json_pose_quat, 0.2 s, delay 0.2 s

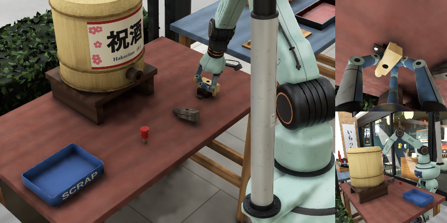R 507 -181 48, 17 1 -99, -13 99 -1, 20, tips 0 -27 146, 7 12 141, -4 12 140. Base. Camera -586 887 1048, 63 -50 -59, -63 -78 0
{"arm": {"position": [0.507, -0.181, 0.048], "rotation": [0.085, -0.063, 0.994, -0.001], "gripper": 0.020, "thumb": [0.000, -0.027, 0.146], "index": [0.007, 0.012, 0.141], "middle": [-0.004, 0.012, 0.140]}, "base": [0.000, 0.000, 0.000]}

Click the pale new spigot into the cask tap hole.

{"arm": {"position": [0.502, -0.162, 0.094], "rotation": [0.085, -0.068, 0.994, -0.005], "gripper": 0.005, "thumb": [0.000, 0.008, 0.126], "index": [-0.015, -0.009, 0.120], "middle": [0.016, -0.010, 0.120]}}
